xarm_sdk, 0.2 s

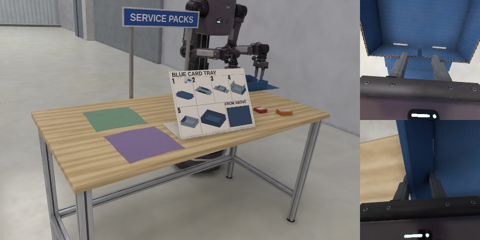R 371 -74 42, 1 0 -100, 10 100 0, 35. L 397 190 76, 0 0 -100, -100 10 0, 47. Base. Camera 1780 -1538 533, -75 55 -37, 57 82 7
right.set_servo_cartesian([371.0, -74.3, 41.6, 179.9, 0.4, 174.4])
right.set_gripper_position(274)
left.set_servo_cartesian([396.6, 189.8, 76.4, 180.0, 0.1, -95.7])
left.set_gripper_position(360)
base.move(0.0, 0.0, 0.0)

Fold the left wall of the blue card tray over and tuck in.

right.set_servo_cartesian([370.0, -75.1, 32.7, 179.9, 0.0, 174.4])
right.set_gripper_position(269)
left.set_servo_cartesian([396.7, 189.7, 75.0, 179.9, 0.0, -95.7])
left.set_gripper_position(361)
base.move(0.0, -0.1, 0.0)
